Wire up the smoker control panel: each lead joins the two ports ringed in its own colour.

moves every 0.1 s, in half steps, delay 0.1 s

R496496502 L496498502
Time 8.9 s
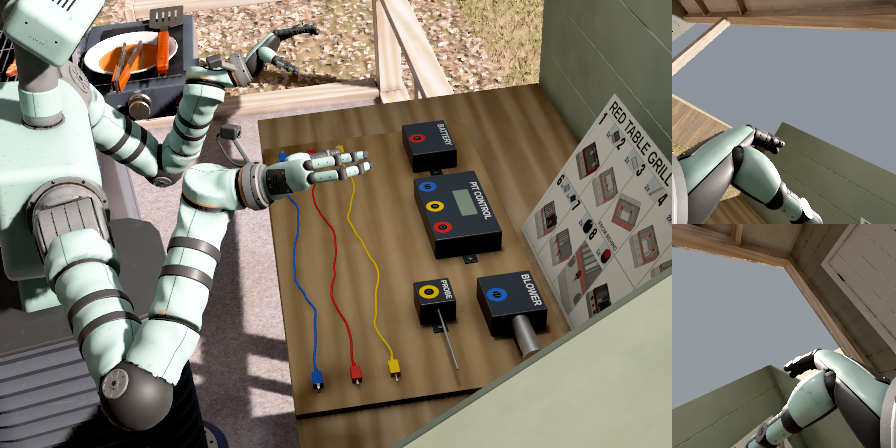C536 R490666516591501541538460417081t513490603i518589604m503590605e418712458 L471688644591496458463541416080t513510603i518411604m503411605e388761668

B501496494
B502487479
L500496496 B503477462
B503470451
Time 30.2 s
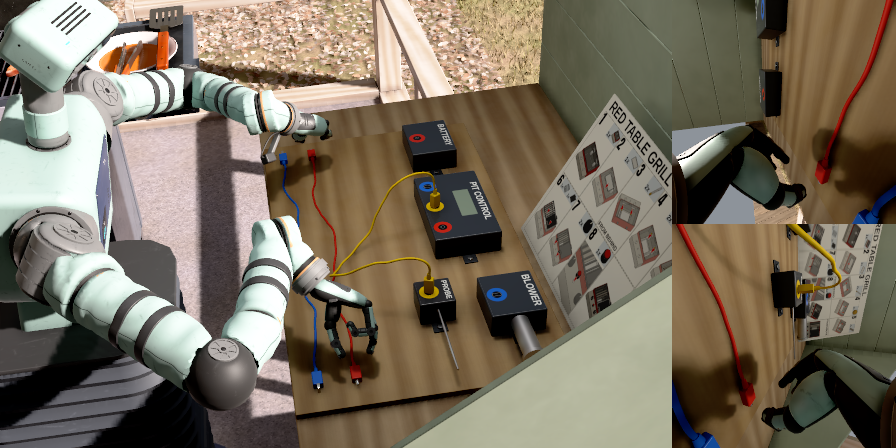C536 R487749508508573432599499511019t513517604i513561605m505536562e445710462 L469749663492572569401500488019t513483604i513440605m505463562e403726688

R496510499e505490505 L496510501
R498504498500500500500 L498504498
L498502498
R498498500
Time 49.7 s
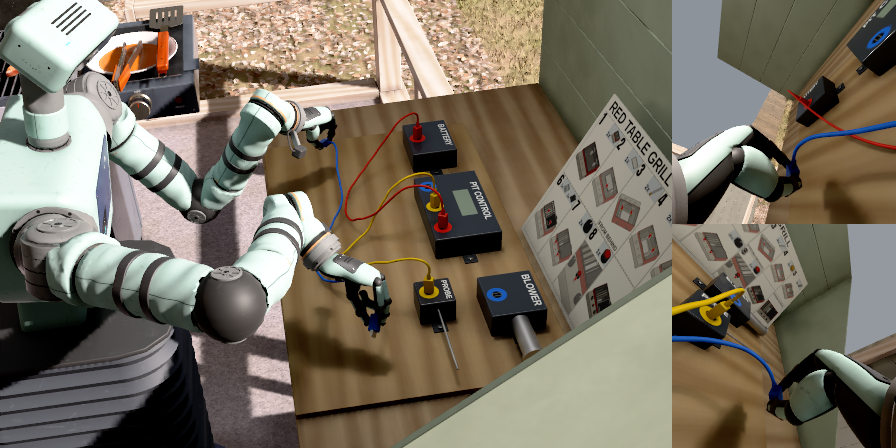C536 R498738516519594471583469454004t512528604i513552605m505538553e451686469 L479739644512593533430532436004t513473604i513449605m505463554e413761632

R543482519524522478500 L541484472482480475500i502512496
R543484519524522478500 L540484470482478475500
R543484519524520480500 L542484470480478476500t502488496e528480477
R545484519524520480500 L542486470480480476500
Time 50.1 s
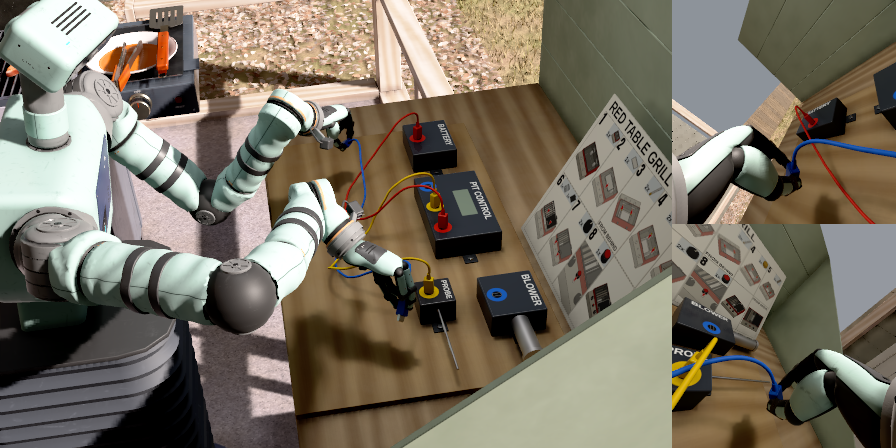C536 R509735520530594484569467435004t513528604i514552605m505538553e453687474 L490736637524594523448533421004t512473605i513449605m506463553e419756626

R544484523524520480500e515548523 L542488470482480475500
R543484525522518481500e511622522 L539488473482480475500
R538488516520518481500e505640530 L537488475483482477500
R537492508520520481500e501602539 L537488473485482479500
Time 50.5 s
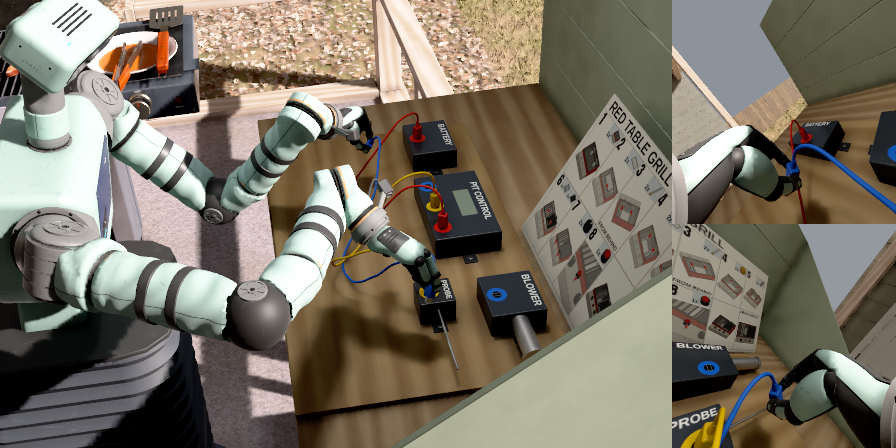C536 R519732525541591495554472420004t513528604i514552605m505538553e456707479 L500734631538591515467528410004t513473604i513449605m506463553e424752620

R540492514522522481500e502568547 L539490471483480477500e523474493
R541492519522522479500e504546552 L540492470482480475500e525472503
R542494521522522479500e504536554 L543494472482478475500e524470497
R544496521524520478500e504528554 L542496470480478474500e525470494
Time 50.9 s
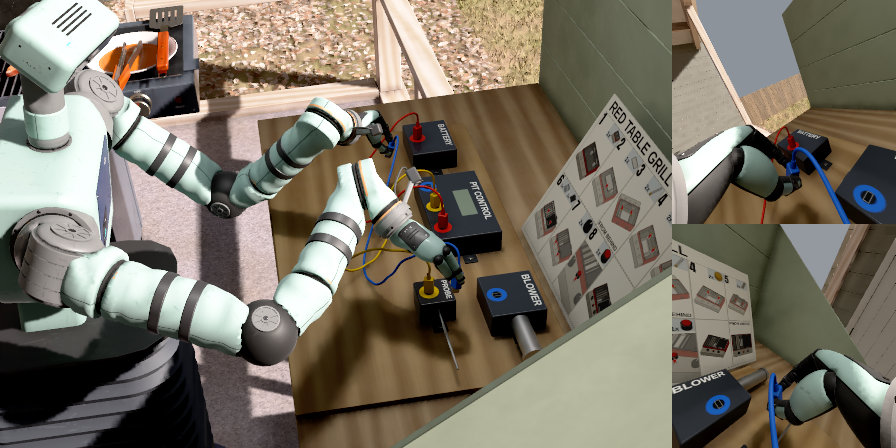C536 R530731529553585503535481408004t513528604i514552605m505538553e456718490 L510732624552585511487520403004t513473604i513449605m506463553e429746617

R546498522524520478500e505522558 L542500468480480474500e523470493
R544502521522520481500e503520561 L540504470480480476500e521470493
R535508519520518481500e498520556 L535510474483482477500e520474498
R526516517516516482500e496520548 L526516480485484481500e514480499
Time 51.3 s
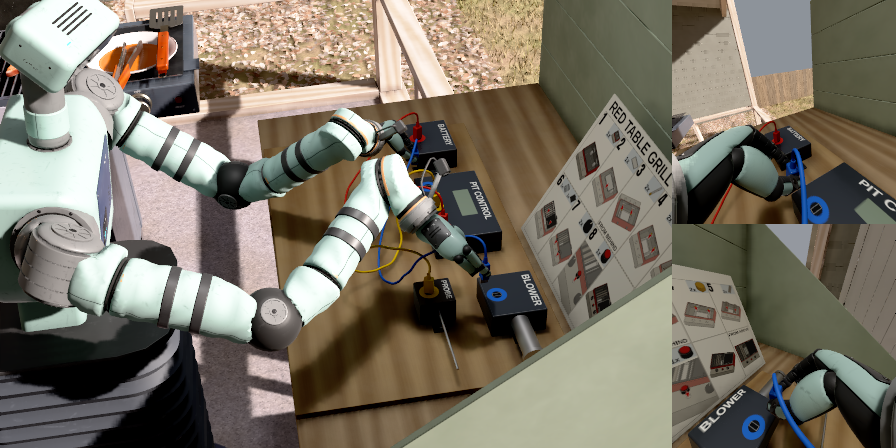C536 R540733533565576508519494402004t513528604i514552605m505538553e457723503 L520734617565575509505507400004t513473604i513449605m506463553e433740616

R517520511511512487500e494518536 L517520486489488486500
R510520506508508492500e494516526 L508520492492494492500t501490497i501510496m500499500
R503514503t501508498i501492498e495512515 L501514496t501494498i501507498
R498506502t500504499i500495499e496508509 L498508498t501495499i501505499m500500501
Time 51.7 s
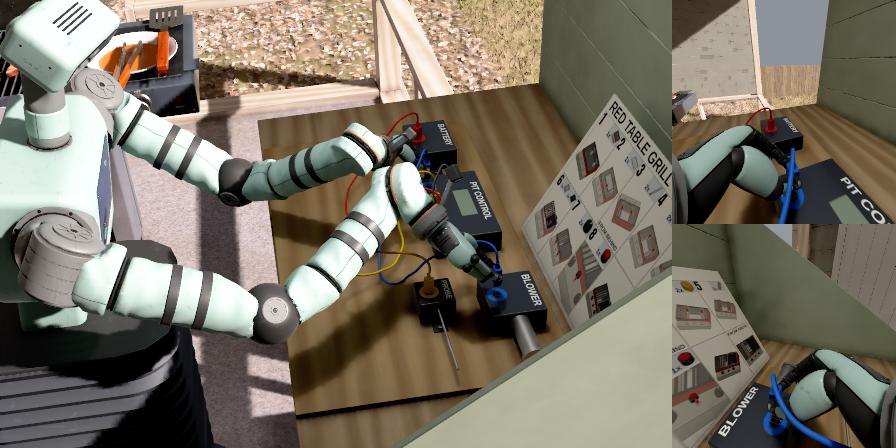C536 R544738535570571508512500401004t513528604i514552605m505538553e455727509 L523738615570571508512500401005t513473604i513449605m506462553e434740615

R496502501m500500501e497506507 L498504500
R496500501t501505499e497504507 Lm500501502
Rm500500502
hold
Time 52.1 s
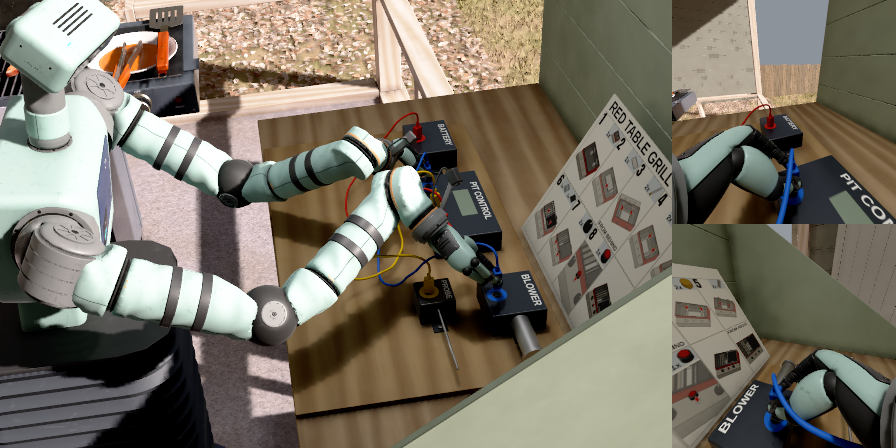C536 R544738535570571509512500401005t512527604i513552605m505537554e455729510 L523739615570571508511500401005t513473605i513449606m506463555e434740615

hold
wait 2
R497496503 L497496503
hold
hold
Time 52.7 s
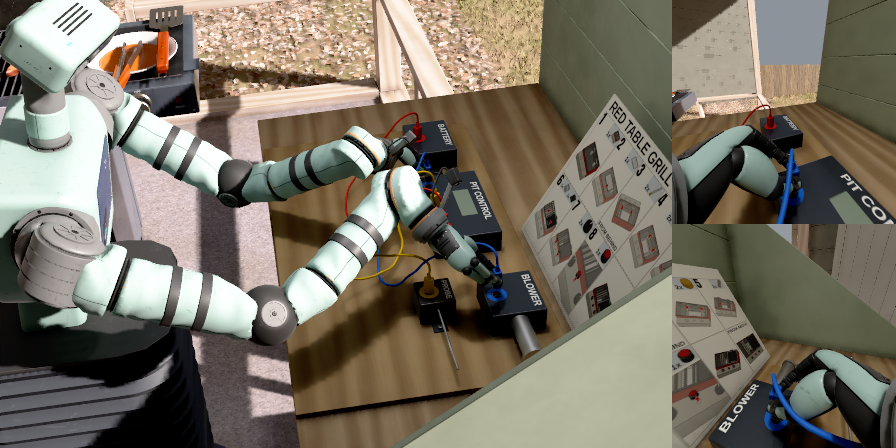C536 R544738535570571508512500401005t512527604i513552605m505537555e455729510 L523739615570571508511500401005t513473605i513449606m506463555e434740616

hold
R497500503 L498500498
R497506505 L498502498
R499508504e495506513 L498504500
R498510502e493510514 L498504500
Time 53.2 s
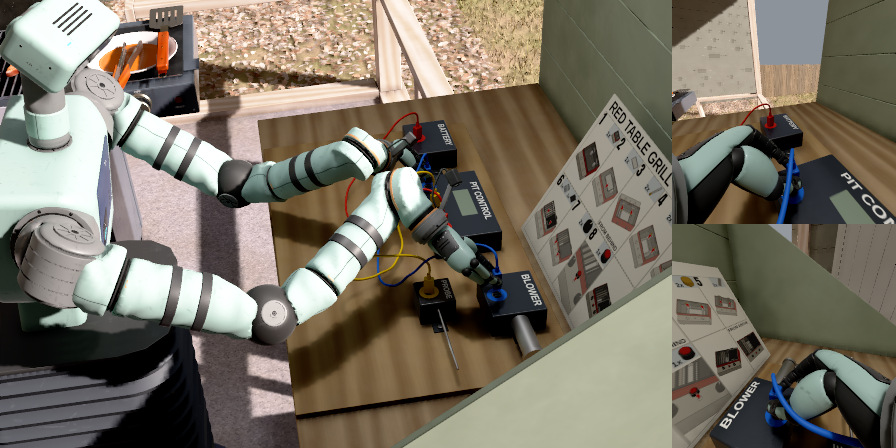C536 R544740535570571508512500401005t512527604i513552605m505537555e454729510 L523740615570571508511500401005t513473605i513449606m506463555e434740615

R497510503e496508509 L496506501
R496508501e495506507 L496508501
R496506499e495506507 L498506500
R498504500e497504507 L498506500
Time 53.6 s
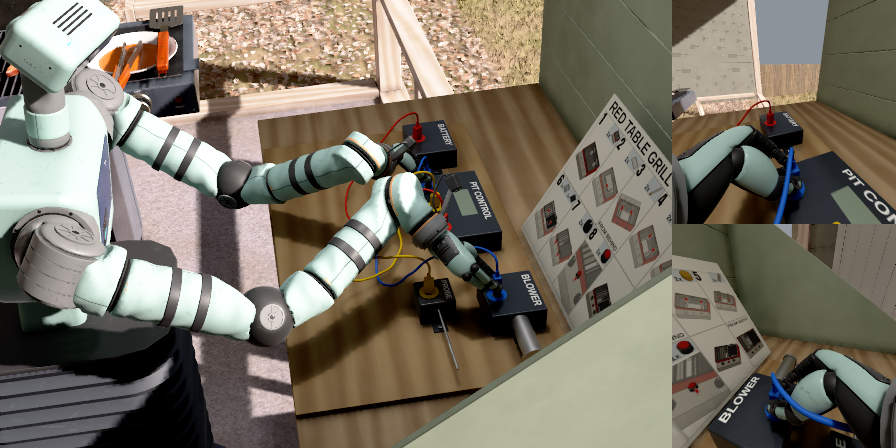C536 R544742535570571508512500401005t512527604i513552605m505537555e453732512 L523742615570571508511500401005t513473605i514449606m506463555e433741616

R498504502t501506498i501494498e498502509 Lt500494498i500506498
R500502502t500508498i501493498e498502509 L500504502t500493498i501508497
Rt500509498i501491498m500500499 Lt500492498i501509497m500499499
Rt501510497i502490497 Lt500490497
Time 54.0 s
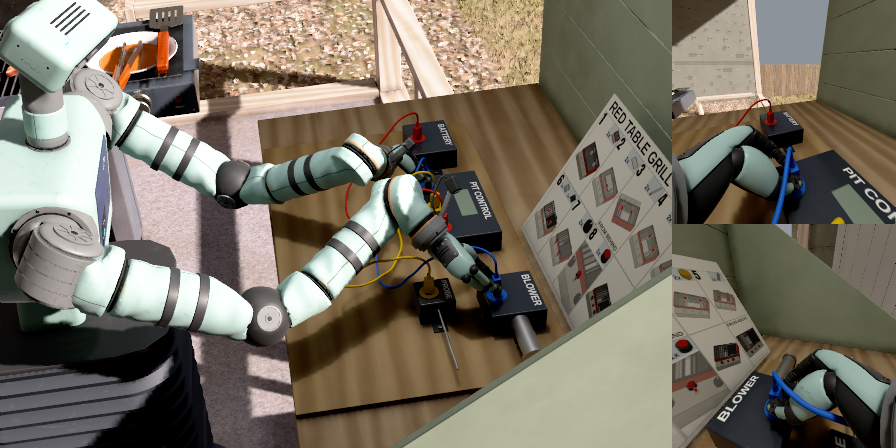C536 R544743535570570508512500401004t513528604i513552605m505538555e452733514 L523743615570571508511500401004t514473605i513449605m506463555e433741616

Rt501511497i502489497m500500498 Lt499489497i501510497m500499498
Rt501513496i502487496 Lt500488496i502511496
Rt501517494i502484494 Lt500484495i503515494
R498502502502502500500t503528486i505473486m500500501 L502504502t502473487i505527486m500501501
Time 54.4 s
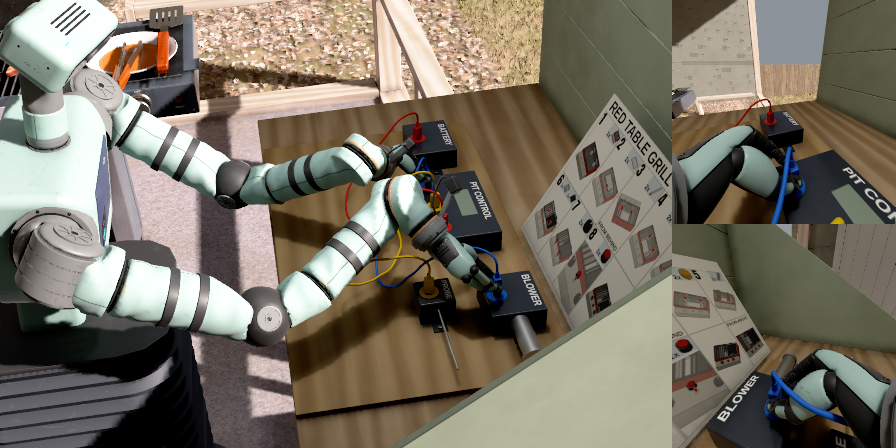C536 R544743535570570508512500401004t513528604i514551605m506538553e452733514 L523743615570571508511500401004t514473604i514450605m506462553e433741616

R500504502t505538477i507464476m500500501e496502511 L502506502498498500500t504463478i507535476
R500510502502502502500i508463476e497502515 L502512502t504463478i507535476
R501514504502502502500m500500499e496502511 L504518501i508536476m500500499
R503518503t506537477 L507522503i508536476
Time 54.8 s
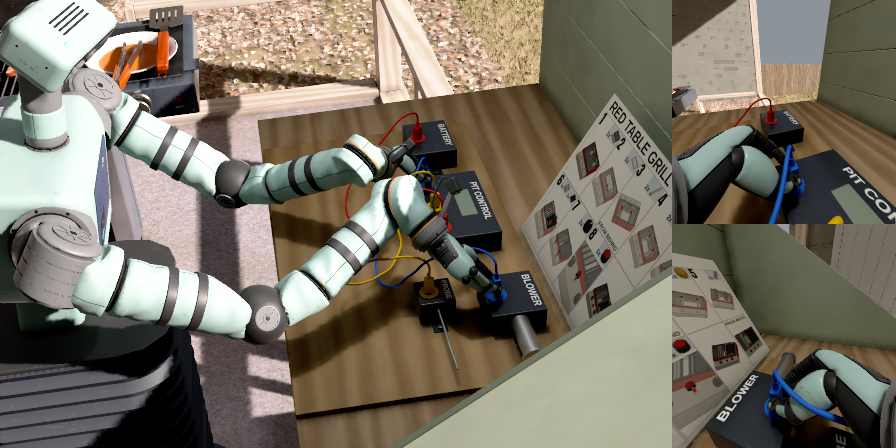C536 R543744536571570508510502401002t513530604i514551605m506537554e451734516 L523743614570571508512500401002t515471604i514450605m506463554e433741616

R507520503 L511526502t504463478
R509522504 L511524502
L511524502
R509516504 L510524500
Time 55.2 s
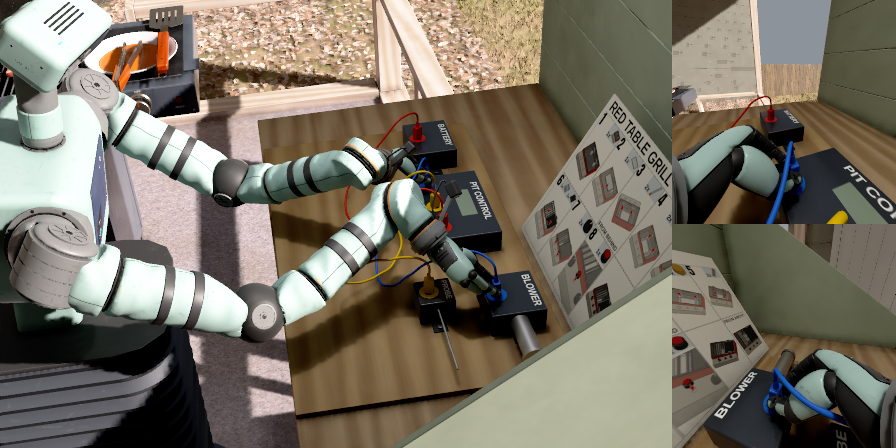C536 R544745535571570508510501401002t515530604i514552605m506537553e451734516 L523744615571570508512500401002t517471604i513450605m506463553e433741616

R507516505 L510524500
hold
L511522502
hold
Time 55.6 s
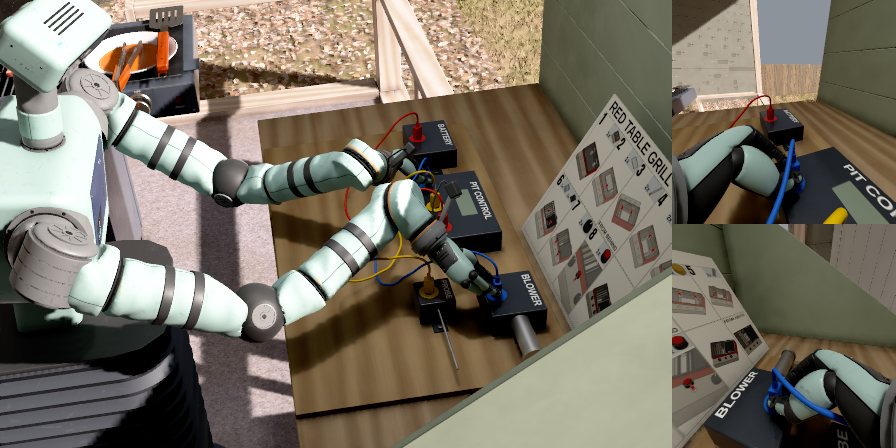C536 R544745535571570508510501401002t515530604i514552605m506537553e451734516 L523745615571570508512500401002t517470603i513449605m506463553e433741616

hold
hold
L504512501t501467481i507535479
L500502500t500475488i505527487
L502500500498498502500t500491497i502510497
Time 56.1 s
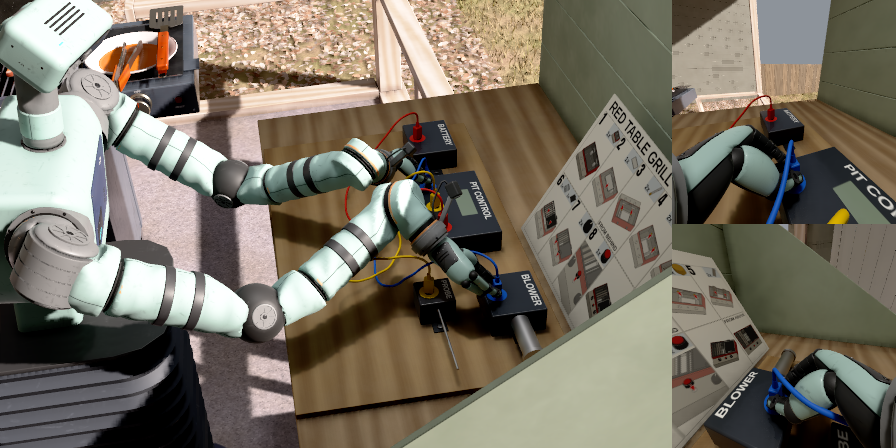C536 R544745535571570508510501401002t515530604i514552605m506537553e451734516 L523745615570571508512500401002t517470603i513449605m506463553e433741616

L504498499t500501500i500500499
L502498500i500499500
L502496500t501501500
L502492502t501502500i500499500
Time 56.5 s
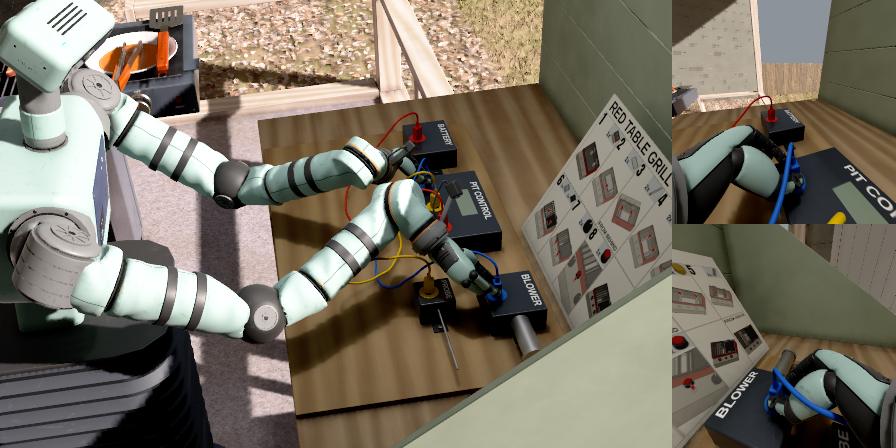C536 R544745536571570508510501400002t515531604i514552605m506537553e451734516 L523744614570571508513499401006t517473604i513446606m506463553e433741615

L503488503t501503499i500498499
hold
Lt500501500i500499500
Lt498502501m500501504
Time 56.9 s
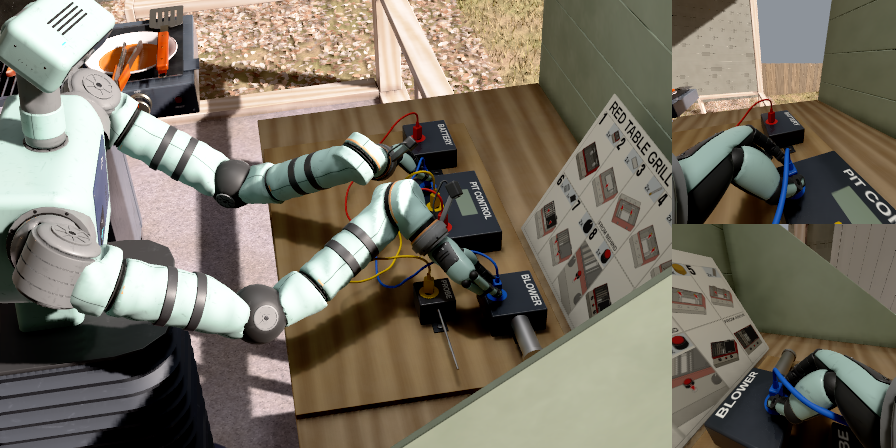C536 R544745536571570508510501401002t515531604i514552605m506537553e451734516 L523742615570571508513499401009t517475603i513445605m506463553e433740615

Lt497501501m500501506
Lt496501501i499500500m500500507
Lm500500505
L504502501m499500504
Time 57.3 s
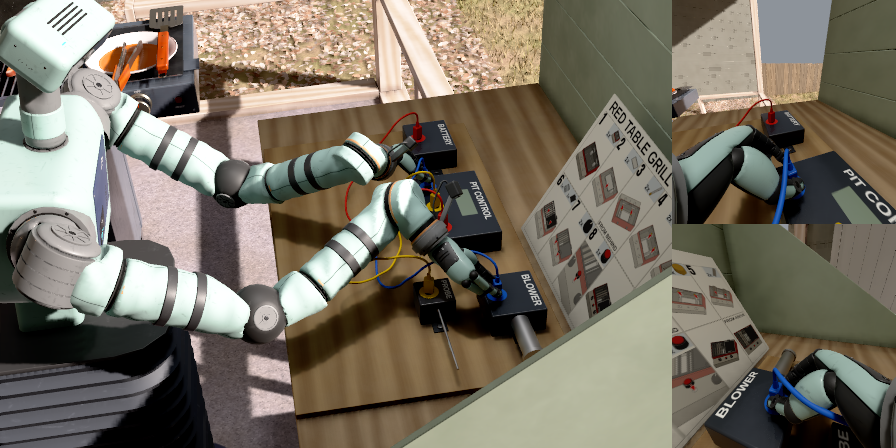C536 R544745536571570508510501401002t515531604i514552605m506537553e451734516 L523742615570571508513499401010t514477604i513445605m506464560e433740615

L506504501
hold
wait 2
L500500502
L498500502t499497500i500502500
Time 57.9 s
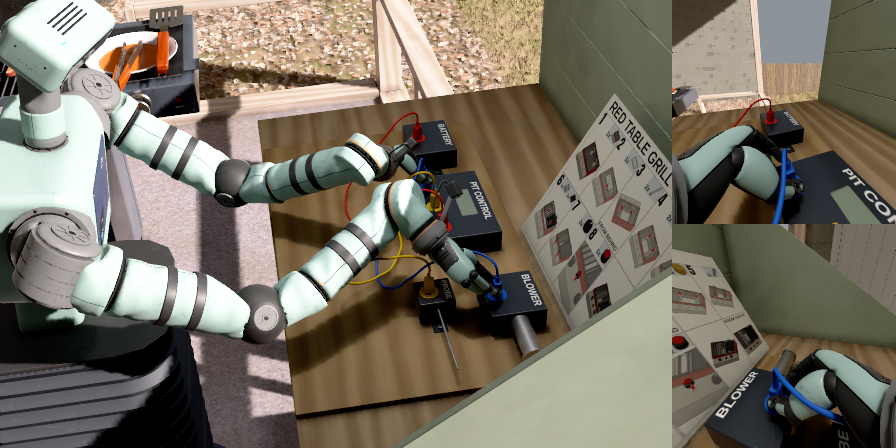C536 R544745536571570508510501401002t515531604i514552605m506537553e451734516 L524743615570571508513499401010t513477605i513444605m505464562e433740615

Lt499495500i500504500
Lt500495500
Li500505500
Lt500499500i500502500
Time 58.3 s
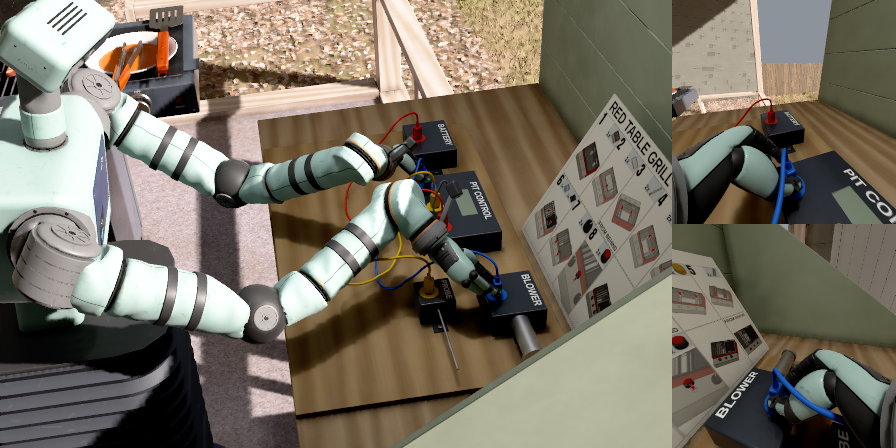C536 R544745536571570508510501401002t515531604i514552605m506537553e451734516 L523743615570571508513499401005t513474605i513447605m505464562e433740615

Lt501494498i501506498
Lt501488497i502510497m500500498
Lt501485495i502513495m500500497
Li502513496
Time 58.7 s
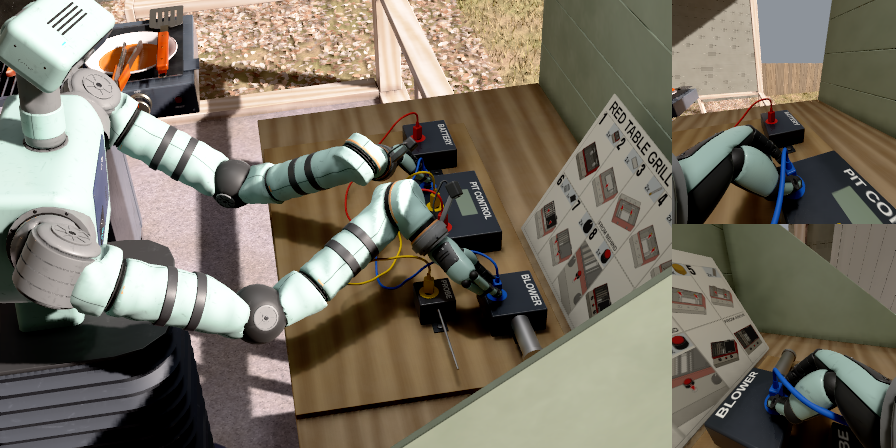C536 R544745536571570508510501401002t515531604i514552605m506537553e451734516 L523743615570571508513499401004t513473605i513449605m505464562e433740615

Lm500500497
hold
L504502501m500500497
L509504502
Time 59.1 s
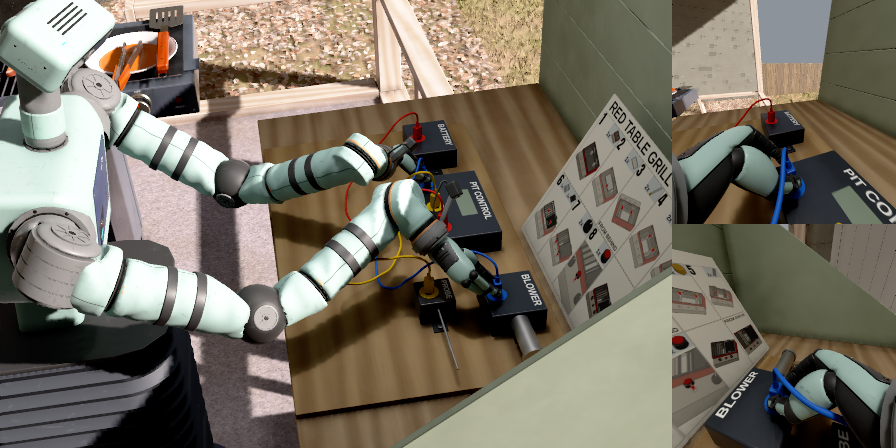C536 R544745536571570508510501401002t515531604i514552605m506537553e451734516 L523743615570571508513499401003t513472604i513449606m505464558e433740615

hold
Lt501487496i502512496m500500498
L502502502t500491497i501509497m501500500
L502500502t500499499i500501499m500499503
